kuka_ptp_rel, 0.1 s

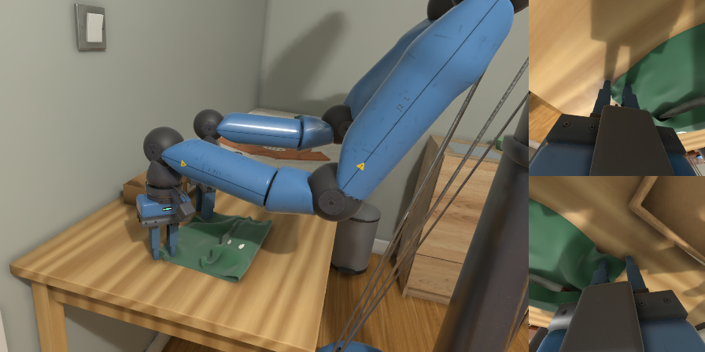R joints -27 31 61 0 -92 -21, 558 29 783, 1 0 -100, 74 -67 0, 33. L joints 2 17 82 0 -99 -44, 543 234 783, 0 0 -100, -66 -75 0, 23. Torso joints 660. Base. Camera 170 798 1220, 28 -89 -36, -94 -33 11

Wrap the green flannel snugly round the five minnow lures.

R: GRIP(23.0)
L: PTP_REL {A1 0.03, A2 -0.06, A3 0.09, A4 -0.04, A5 0.05, A6 -0.03}
L: GRIP(13.2)
